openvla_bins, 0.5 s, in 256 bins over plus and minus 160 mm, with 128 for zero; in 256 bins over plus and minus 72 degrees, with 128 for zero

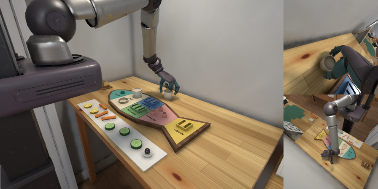R 163 -19 947, 2 91 41, 94 12 -32, 71, tips 15 4 124, 23 91 125, 7 91 125, -10 41 66, -22 39 59. Base. Camera 413, -2 -91 -40

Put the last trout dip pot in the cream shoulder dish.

128 129 129 128 128 128 95 128 143 127 128 119 128 128 119 127 128 128 125 129 128 126 128 128 128
